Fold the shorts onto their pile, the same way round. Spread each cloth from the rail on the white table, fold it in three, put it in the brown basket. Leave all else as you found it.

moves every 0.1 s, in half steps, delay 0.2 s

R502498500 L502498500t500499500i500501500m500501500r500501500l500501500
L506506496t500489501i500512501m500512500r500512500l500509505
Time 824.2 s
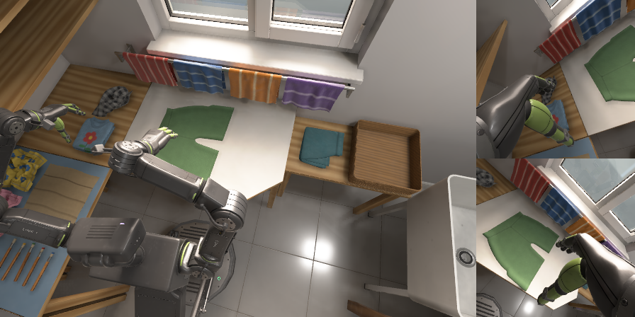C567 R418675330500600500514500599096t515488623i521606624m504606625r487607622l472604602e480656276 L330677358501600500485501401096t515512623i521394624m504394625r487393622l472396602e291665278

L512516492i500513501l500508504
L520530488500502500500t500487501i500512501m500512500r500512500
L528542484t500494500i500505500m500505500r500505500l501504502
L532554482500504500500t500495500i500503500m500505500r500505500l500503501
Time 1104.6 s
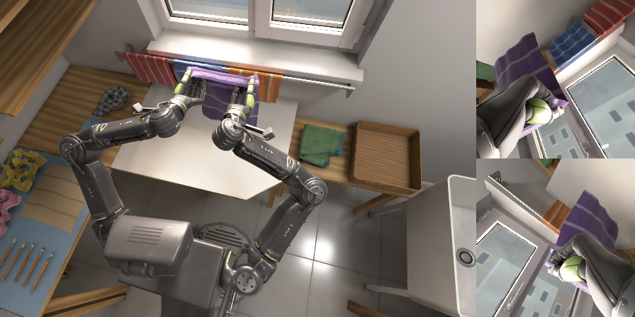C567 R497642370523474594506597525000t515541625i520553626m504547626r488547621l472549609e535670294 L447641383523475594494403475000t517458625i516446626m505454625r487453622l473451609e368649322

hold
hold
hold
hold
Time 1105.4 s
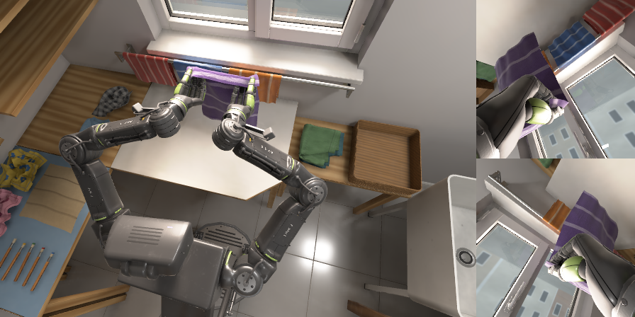C567 R497642370523474594506597525000t515541625i520553626m504547626r488547621l472549609e535670294 L447641383523475594494403475000t517458625i516446626m505454625r487453622l473451609e368649322

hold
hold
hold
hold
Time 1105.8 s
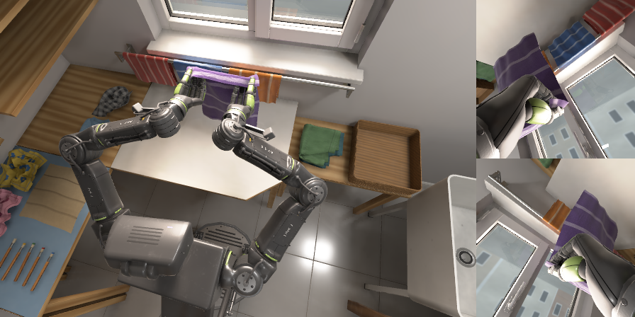C567 R497642370523474594506597525000t515541625i520553626m504547626r488547621l472549609e535670294 L447641383523475594494403475000t517458625i516446626m505454625r487453622l473451609e368649322

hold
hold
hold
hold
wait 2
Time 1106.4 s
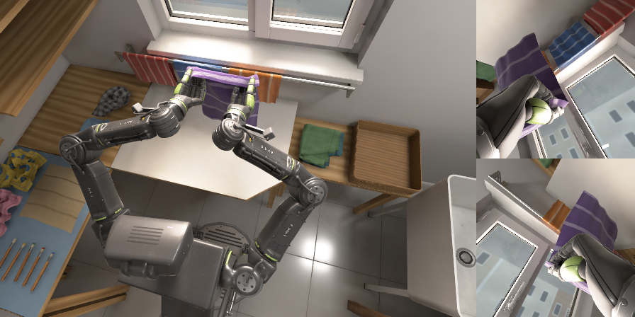C567 R497642370523474594506597525000t515541625i520553626m504547626r488547621l472549609e535670294 L447641383523475594494403475000t517458625i516446626m505454625r487453622l473451609e368649322

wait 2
R501500508 L501500506
R502504518 L502504518
R503510532498500500500 L505510532498500500500
R506514540496500500500 L506512540496500500500
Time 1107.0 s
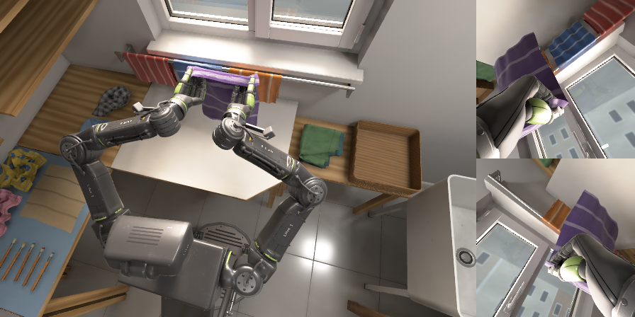C567 R497643372523474594506597525000t515541625i520553626m504547626r488547621l472549609e535671295 L447642385523475594494403475000t517458625i516446626m505454625r487453622l473451609e368650322

R506518546 L506518546
R506520548498500500500 L508522547498500502500
R506524548496500500500 L508524545498500502500
R506526544 L508524543496500500500
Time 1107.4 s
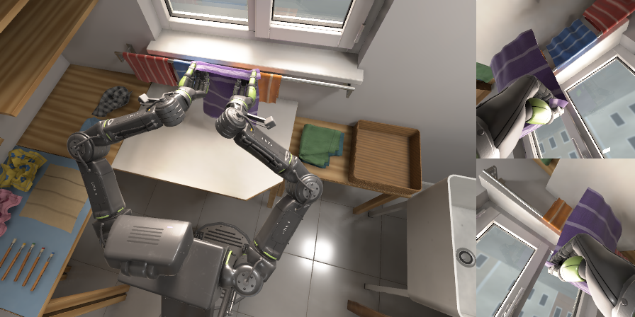C567 R498647383523477594506597523000t515541625i520553626m504547626r488547621l472549609e532673298 L449646395523477595495403478000t517458625i516446626m505454625r487453622l473451609e371653326

R506528540498500500500 L506528540
R506530538496500502500 L506530538498500500500
R505530536 L505530534496500500500
R505532534496498500500 L505532532496500502500
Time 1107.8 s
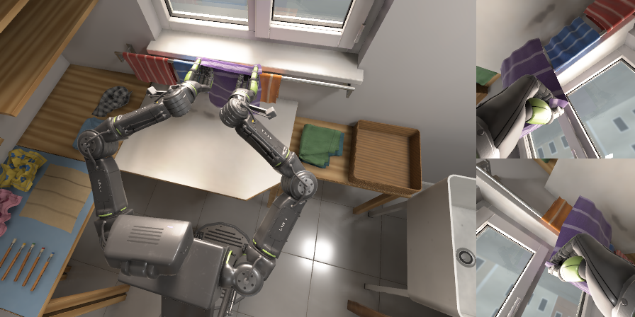C567 R500653392524479595505598520000t515541625i520553626m504547626r488547621l472549609e530676300 L450652404523479595495402480000t517458625i516446626m505454625r487453622l473451609e374657328

R505536532496500500500 L507534531496500502500
R505538530496500500500 L505540532496500500500e515518511
R505544530496500500500 L505544530496500500500e513518511
R505546530494500503500 L507548528496500500500
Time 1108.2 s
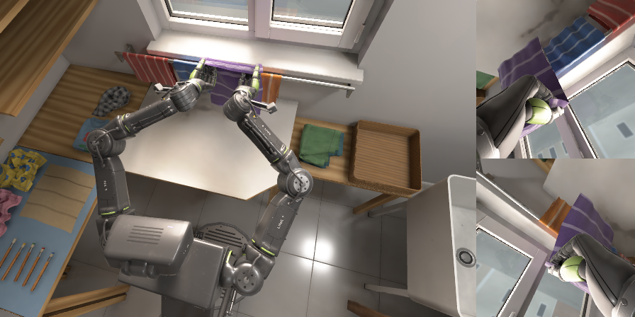C567 R501663401523483596504598517000t515541625i520553626m504547626r488547621l472549609e528680303 L452661413523483596496401483000t517458625i516446626m505454625r487453622l473451609e378662331

R505548528 L506548526494502501500
R504550524496500500500 L504550524494502503500
R504550518494500501500 L504550518496500502500
R501548510494498501500 L503550510496500500500
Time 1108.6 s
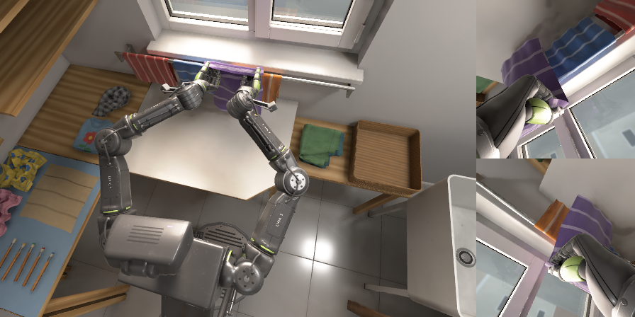C567 R502672407524486596503599514000t515541625i520553626m504547626r488547621l472549609e526684305 L453671419524487596497401487000t517458625i516446626m505454625r487453622l473451609e380665334

R500550502494500503500 L500548502494500501500
R499548494492500503500 L497546494492500503500
R497548486490500503500 L495548484490500503500
R494546478490500503500 L494548476490500503500
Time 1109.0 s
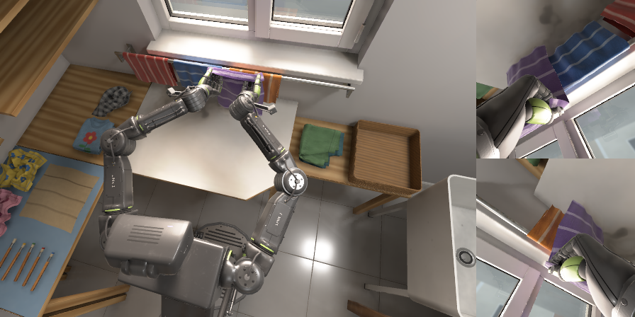C567 R502686409524492597502600508000t515541625i520552626m504547626r488547621l472549609e527690305 L454684421524492597498400492000t517458625i516446626m505454625r487453622l473451609e381672336

R493548471490500503500 L493548471488500503500e488508501
R493546469490500501500 L493546467488500501500
R493544467488500501500 L491542467490500501500
R491540467488500503500 L491542467490500503500
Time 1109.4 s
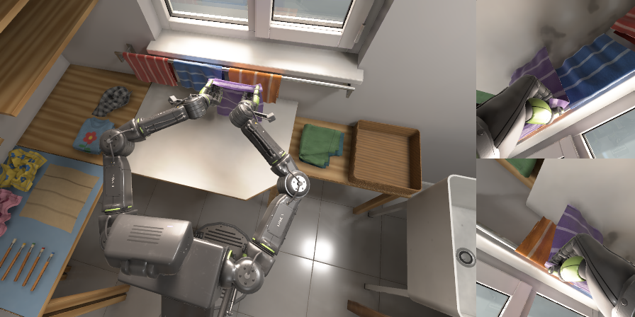C567 R501697404524499597500600501000t515541625i520552626m504547626r488547621l472549609e530695304 L452696415524500597500400500000t517458625i516446626m505454625r487453622l473451609e377674336

R491540469490500503500 L491540467490500503500
R493538467490500503500 L491538467488500503500
R493536465490500503500 L493536465488500503500
R490536463490500503500 L490534461490498503500
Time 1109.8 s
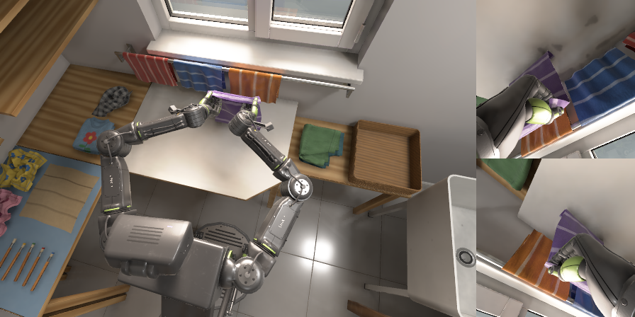C567 R499707397523508597498600492000t515541625i520552626m504547626r488547621l472549609e533699302 L450706408524508597502400508000t517458625i516446626m505454625r487453622l473451609e374676337

R490536459490500503500 L490534459490500503500
R490534459488500503500 L490534459490500501500
R490532459488500503500 L490534457490500501500
R488534457490500503500 L488534455488500503500
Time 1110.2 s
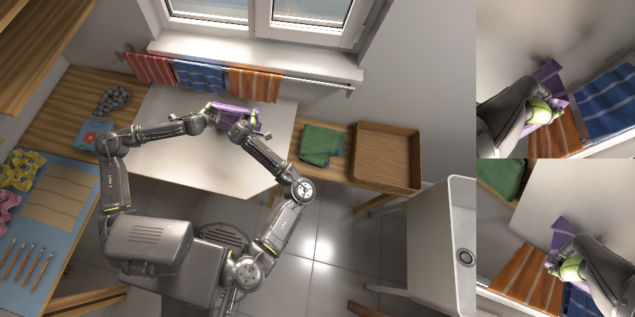C567 R497715388523516596496599485000t515541625i520552626m504547626r488547621l472549609e536703300 L449714400524516596504401515000t517458625i516446626m505454625r487453622l473451609e371678337

R488534455490500503500 L488532455488500503500e492502499
R490532455490500501500 L490530455490500503500e492500499
R490532455490500501500 L490530455490500503500
R490532457488500503500 L488532455490498503500
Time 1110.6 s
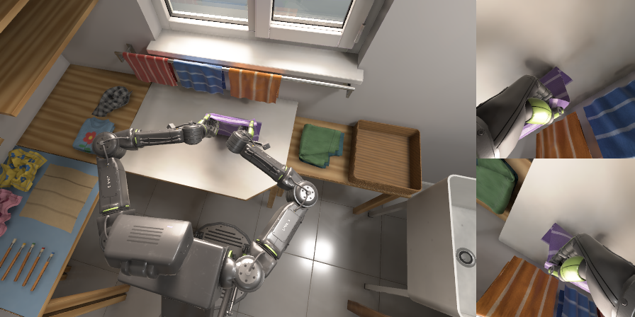C567 R495723378523523595495597477000t515541625i520552626m504547626r488547621l472549609e538706298 L446722390523524594506403523000t517458625i516446626m505454625r487453622l473451609e368679337

R488532457488500503500 L488532457490498501500
R490530457490502503500 L490530457488500501500
R490530457490500503500 L490530455488500503500
R490532457488500503500 L490530455488500503500
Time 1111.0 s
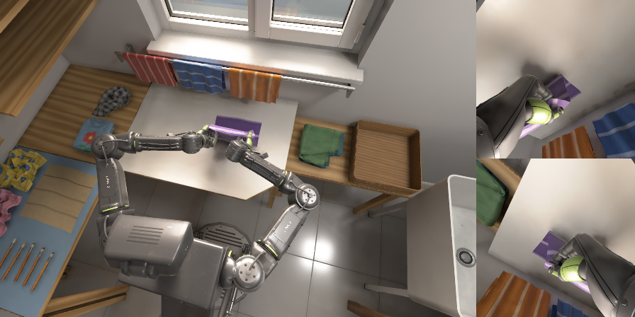C567 R493731369522531592493595470000t515541625i520552626m504547626r488547621l472549609e540710296 L444730381523532592507405531000t517458625i516446626m505455625r487453622l473451609e366681337

R490532457488500503500 L490532457488500503500
R488532457486500503500 L488532457488500503500
R490530457486500503500 L488530457488500503500
R490530457486500503500 L490530457486500503500
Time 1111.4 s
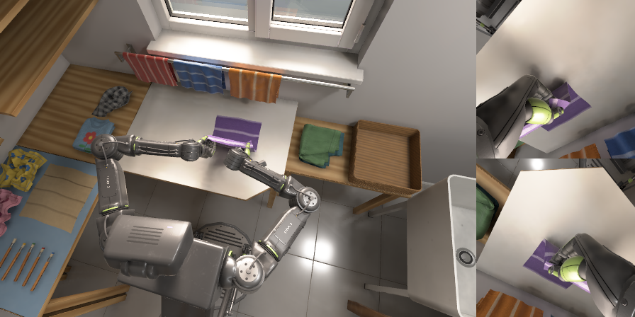C567 R490739359521540589490592461000t515541625i520552626m504547626r488547621l472549609e541713294 L441737371522540589510408539000t517458625i516446626m505455625r487453622l473451609e364684337

R490530457488500503500 L490530457486500503500
R488530459488500503500 L490528457488500503500e498506500
R488530457486500503500 L488528457488500503500e500504500
R490530455486500503500 L488530457486500503500
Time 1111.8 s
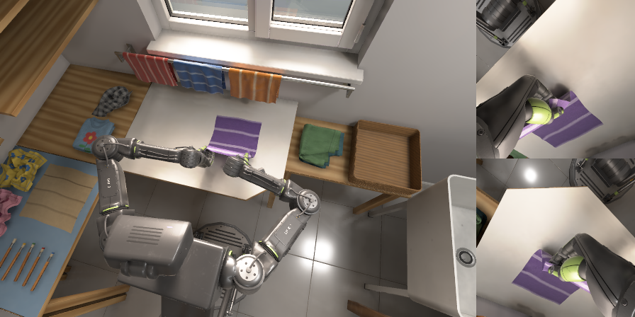C567 R488746350520549585488587453000t515541625i520552626m504547626r488547621l472549609e542717293 L439745362521549585512413548000t517458625i516446626m505455625r487453622l473451609e363686337

R490530457488502503500 L490530457486500503500
R488530457486500503500 L490530455486500503500
R488530457486500503500 L490528455486500503500
R490530455488500503500 L488528455488500503500
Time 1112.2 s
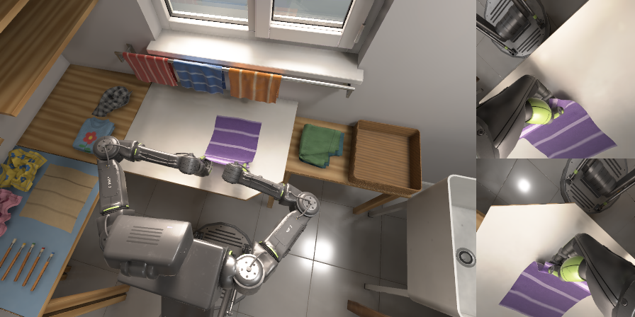C567 R485753340519558580486582444000t515541625i520552626m504547626r488547621l472549609e542721291 L437752352520558579514418556000t517458625i516446626m505455625r487453622l473451609e363688337

R492526459488500501500e508498495 L490526459488500503500
R492522463488500501500e510486499 L490522463488500503500
R493516472492500503500e506494497 L493516471492500503500
R494512480494500503500e502502498 L494512480494500501500
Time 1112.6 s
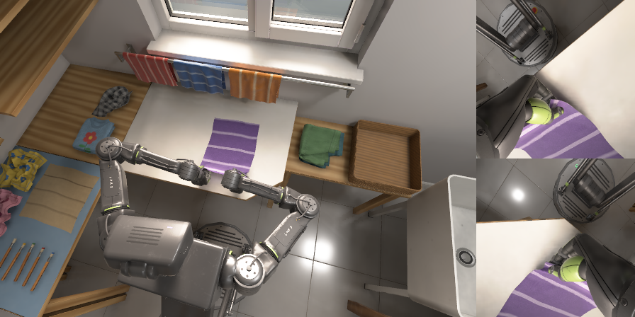C567 R484760331518565574485576437000t515541625i520552626m504547626r488547621l472549609e543721290 L435758343518565574516424563000t517458625i516446626m505455625r487453622l473451609e363692338

R497506488 L497506488496500500500
hold
hold
hold
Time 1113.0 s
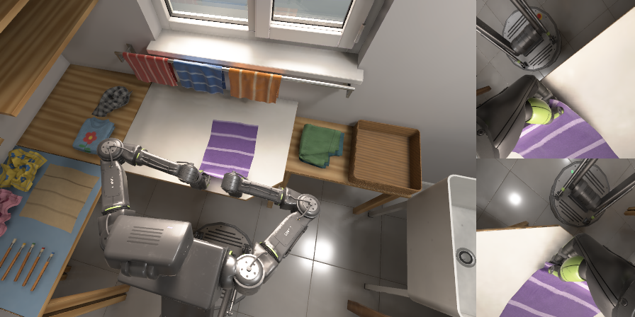C567 R483762329517567572484575435000t515541625i520552626m504547626r488547621l472549609e543722290 L434760340518567572516426565000t517458625i516446626m505455625r487453622l473451609e363693338

hold
Rt502517493i500492496m501499497r499505501l499504501 Lt500485494i503513496m500499499r500496500l499496500
Rt501499498i501506500m500511500r499515501l499512501 Lt498502498i504499499m499490501r499485501l498488501
Rt500485499i501516500m500518500r500518500l500518500 Lt497515500i504487500m499481502r499481501l499482500
Rt500482499i500516499m500521500l501518499 Lt497518500i502488499m500477502r500481501
Rt500484500m500513499r501510499 Lt498516501i501485499m500485500r501491499
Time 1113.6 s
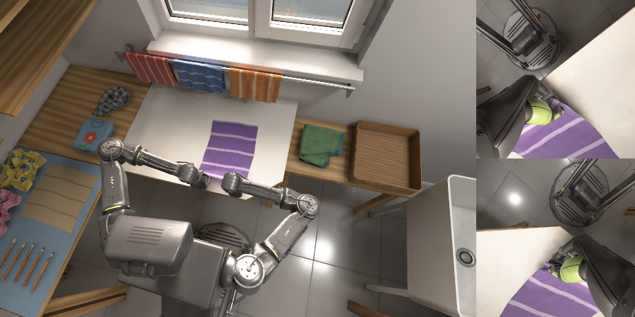C567 R483762329517567572484574435000t515541624i521556626m504553625r487556622l471556610e543722290 L434760340518567572516426565000t518460624i520445626m504449625r487444622l471443610e363693338

Rt500493500i500504499r500506500 Lt500507500i500493499r501496499l501494499
Ri500501500m500501500
hold
hold
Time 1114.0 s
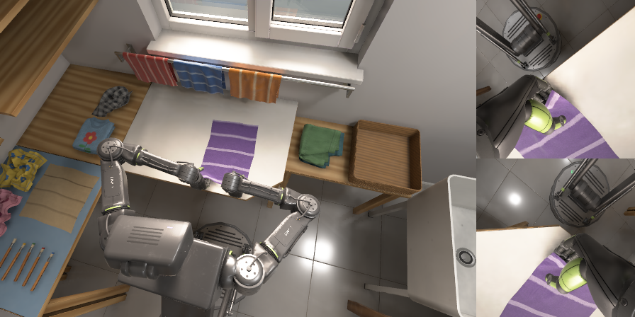C567 R483762329517567572484574435030t515524624i521569625m504570625r488569622l472571609e543722290 L434760340518567572516426565031t515476624i521431625m504431626r488431622l472430609e363693338

Lt500499500
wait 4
R498496496 L500496496
R495494492 L499496492502500500500
R495494486498500500500 L497496486
R496494482 L495496484498500500500
R496494478496500500500 L494494482496500500500
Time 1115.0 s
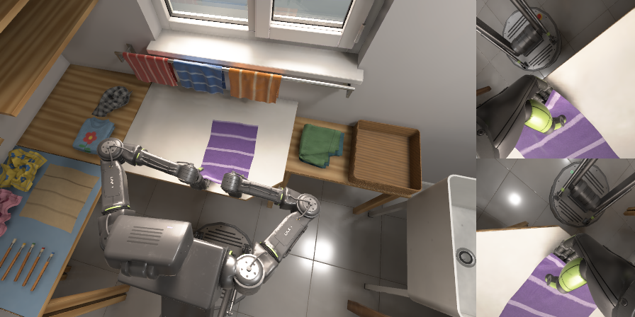C567 R482761328517567572484574435031t515524624i521570625m504570625r487570622l472571609e543721290 L434760339518567572516426565030t515475624i521431625m504430626r488430622l473429609e363693338

R494496476e504490502 L494494478496500500500
R494496476496500500500e504482504 L494496476496500502500
R496496476494500501500e502482504 L494498476496498502500
R496498476494500503500e504492500 L494498476496500500500
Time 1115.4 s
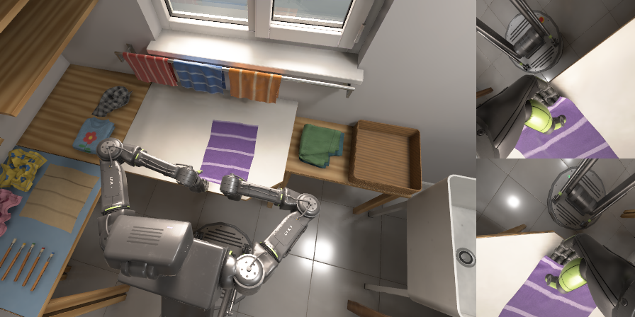C567 R481761323517569570484573433031t515524624i521570625m504570625r487570622l472571609e543719290 L432759335517569570516427567030t515475624i521431625m504430626r488430622l473429609e363692338

R496498478 L494498478496500500500
R496498482498500500500 L494496482496500500500
R499498488496500500500 L495496486
R499498492 L497498492
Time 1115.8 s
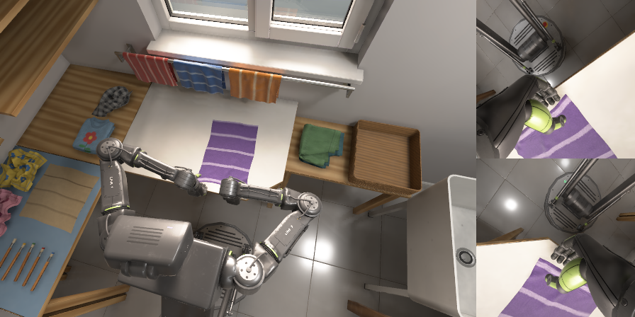C567 R480760319516571568483570431031t515524624i521570625m504570625r487570622l472571609e544718290 L431759331517571568517430569030t515475624i521431625m504430626r488430622l473429609e363692337

hold
hold
hold
hold
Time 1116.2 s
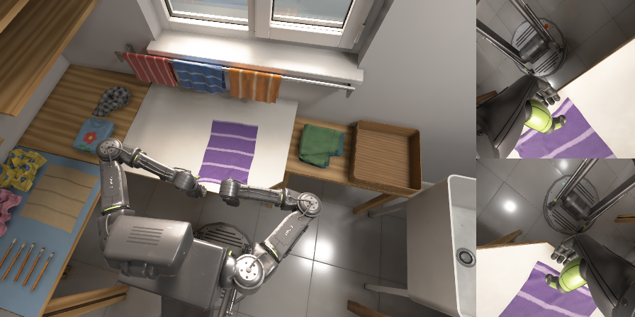C567 R480760317516572567483569430031t515524624i521570625m504570625r487570622l472571609e544719290 L431759329517571568517430569030t515475624i521431625m504430626r488430622l473429609e363692337

R500494498498506502500 L500494498496494500500
R500490500494510503500 L498488500492490501500
R500484500492516505500 L498484502490484501500
R500480500489520507500e501476506 L498482502488478499500
R502476502487524507500e507466505 L498478502486474499500
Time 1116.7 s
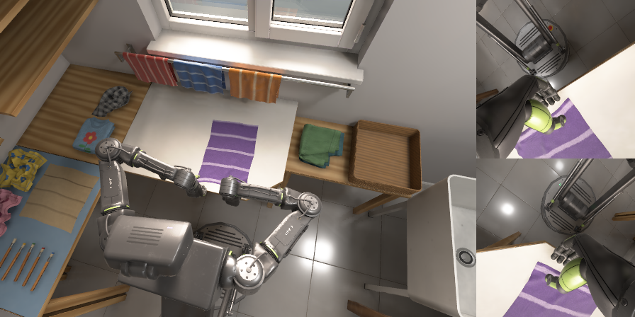C567 R481759317519575563476566429031t515524624i521570625m504570625r487570622l472571609e544718291 L430758330512575565512434574030t515475624i521431625m504430626r488430622l473429609e362692337

R504474502485528507500e504474504 L498476502482474500500
R502476502485528509500 L498476504482472500500
R502478502485528509500 L498478504482472500500
R502480504485528509500 L498480504482472500500
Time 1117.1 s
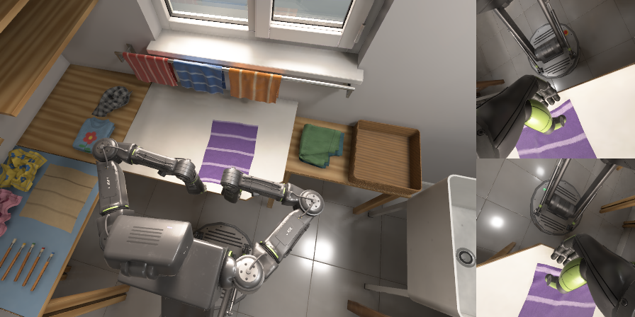C567 R481754317526583550458556428031t515524624i521570625m504570625r487570622l472571609e544713292 L430753330500583556496444583030t515475624i521431625m504430626r488430622l473429609e360690337

R504482504485528509500 L498482504482472500500
R502486502487528509500 L500486504484472500500e496498498
R502488502489528509500 L500490504486470499500e490494497
R502490504493530509500 L500492504489470495500
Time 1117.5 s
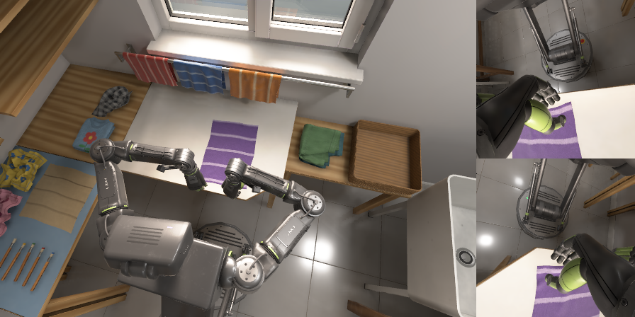C567 R482751318529590534440544434031t515524624i521570625m504570625r487570622l472571609e545712291 L429750331490590543477456587030t515475624i521431625m504430626r488430622l473429609e359690336

R502492504495532511500 L503492506493468493500
R501490506497532510500 L503490506493468493500
R503492506497530510500 L501492506493470493500
R503492506497532512500 L501492508493468491500
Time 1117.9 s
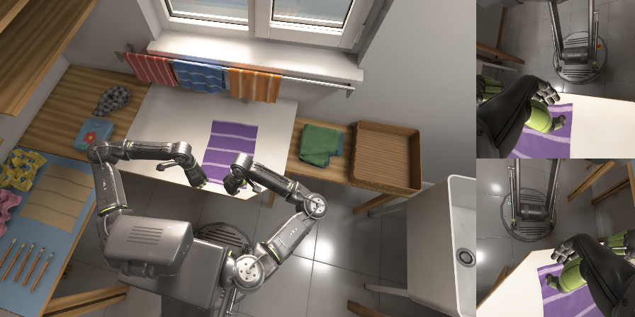C567 R483750318529593524424537446031t515524624i521570625m504570625r487570622l472571609e547713289 L429748332485593534458463583030t515475624i521431625m504430626r488430622l473429609e356690335

R503492506497532510500 L503492508493468491500
R503492508499530510500 L503492508493468493500
R503494508499530512500 L501494508493468493500
R505494508497532510500e510514483 L501494508493470493500
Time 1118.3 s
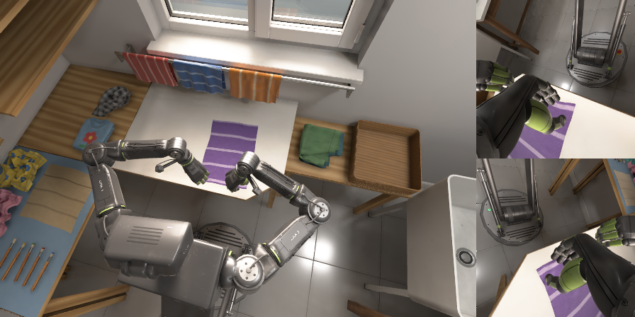C567 R483748320525596514410529468031t515524624i521570625m504570625r487570622l472571609e550714285 L430747334484596524434472570030t515475624i521431625m504430626r488430622l473429609e350692333

R503494508497532510500 L501494508493470491500
R503494508497532510500 L501494508493468491500e477500488
R503494508497530510500 L501496508493468493500e481498490
R503496508497530512500 L501496508493470493500e481504490
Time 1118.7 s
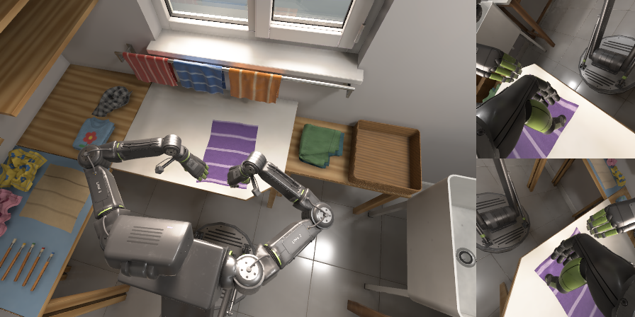C567 R483747322520598506403520491031t515524624i521570625m504570625r487570622l472571609e553716281 L430746335485598514418480553030t515475624i521431625m504430626r488430622l473429609e346693331

R505498508497532512500 L501496506491468493500e483506490
R503496506497532510500 L500496504493468491500
R503496506497530510500 L500496502493468491500
R501496506501530508500 L500498502495468494500
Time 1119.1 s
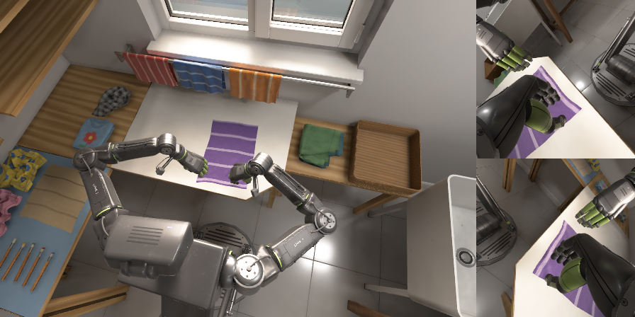C567 R484747324512599500402512514031t515524624i521570625m504570625r487570622l472571609e555717277 L430746337489599505406488533030t515475624i521431625m504430626r488430622l473429609e341694328

R502498504500532504500 L500500502500468496500
R502500502502530502500 L500500500502468498500
R500500502502530502500 L502500500502468498500
R500502504502530502500 L502500500502466498500e491488493
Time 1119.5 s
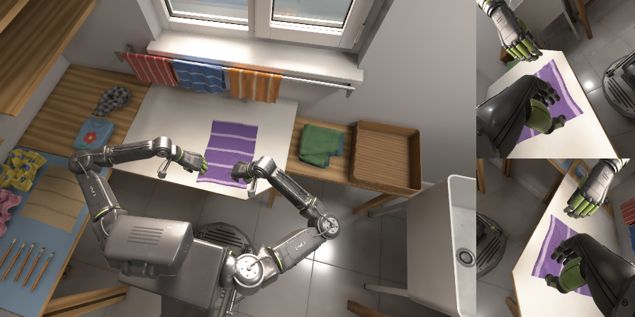C567 R484747325508600498406508534031t515524624i521570625m504570625r487570622l472571609e557717274 L431746338492600501401492512030t515475624i521431625m504430626r488430622l473429609e338694326

R500504504502530502500 L500502498502466498500
R500504502502532502500 L500502498502468498500
R502504502502530502500 L502504500502468498500
R502504502502530502500 L500504500502466498500
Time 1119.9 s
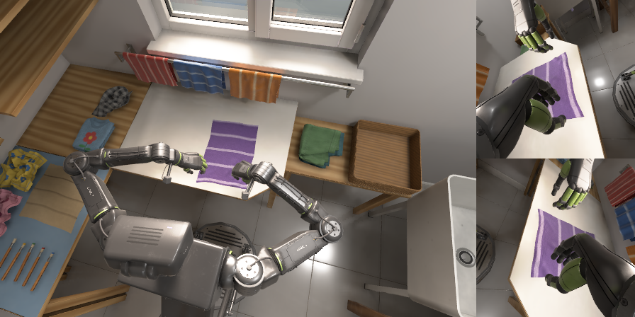C567 R484748326506600498419506558031t515524624i521570625m504570625r487570622l472571609e559718271 L431747338493600500402493483030t515475624i521431625m504430626r488430622l473429609e336692324

R500506502502530502500 L500506498500466498500
R498508502502530502500 L500506500500466498500
R500508502502530502500 L502506500502468498500
R500508502500530502500 L502508498502468498500
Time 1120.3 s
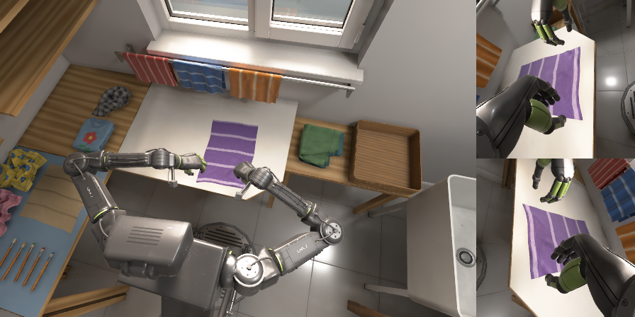C567 R484750327504600498434504575031t515524624i521570625m504570625r487570622l472571609e559719269 L431748338495600499409495458030t515475624i521431625m504430626r488430622l473429609e335693324

R500510502500530502500 L502508498502466498500e509498507
R500512502502530500500e496506504 L500510498502466498500
R500512502502532500500 L500510500502466498500
R500510502502532502500 L502510500502466498500
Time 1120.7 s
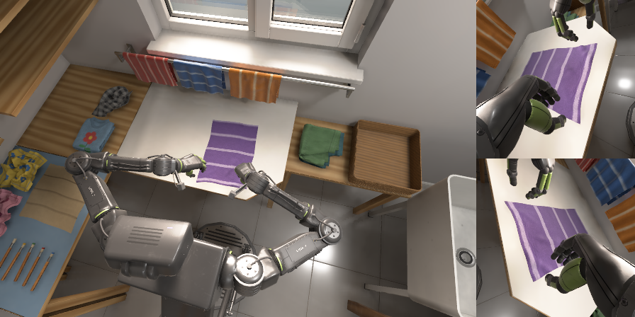C567 R484752328503600498454503589031t515524624i521570625m504570625r487570622l472571609e558721270 L431751338497600499423497437030t515475624i521431625m504430626r488430622l473429609e337693325

R500514500502530502500 L502512498502466500500
R500512500502530502500 L502510498502468500500
R498514500500530502500 L502512498500468498500
R500512502502528500500 L500512498500470498500
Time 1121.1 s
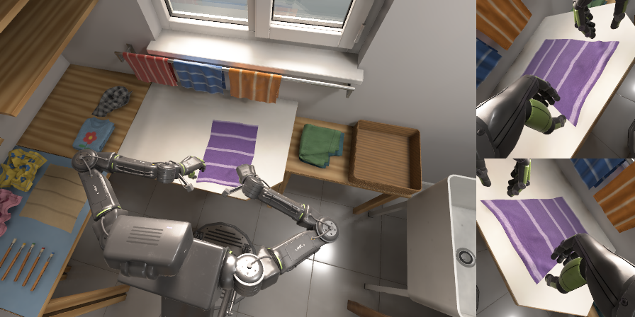C567 R484755328501600499476501597031t515524624i521570625m504570625r487570622l472571609e556724271 L432753338498600500441498419030t515475624i521431625m504430626r488430622l473429609e342696329

R498512500502524500500 L500510498502472498500
R498510498500518500500 L500508498502478500500
R500506500500512500500 L500506498500486500500
R500502500500508500500 L500502498
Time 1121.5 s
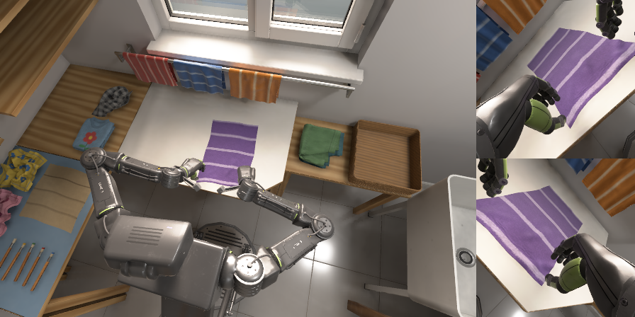C567 R484758329500600500493500600031t515524624i521570625m504570625r487570622l472571609e554727273 L432756338500600500458500409030t515475624i521431625m504430626r488430622l473429609e346698331

R500498498 L500498498500498500500
L500498498
hold
hold
